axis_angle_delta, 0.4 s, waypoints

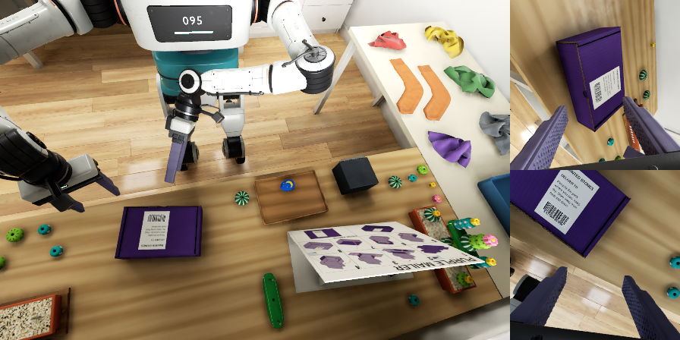R 505 -305 186, 0 0 -100, 35 -94 0, 80. L 450 -112 172, 64 -37 -68, 69 -11 71, 80. Base. Camera 744 4 819, -38 17 -91, 19 98 11

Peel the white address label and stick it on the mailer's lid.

right position: 0.1 0.1 -0.1; rotation: -0.07 0.49 0.87 0.6
left position: 0.1 0.0 -0.1; rotation: 0.21 0.38 0.90 0.8
base: 0.0 0.0 0.0
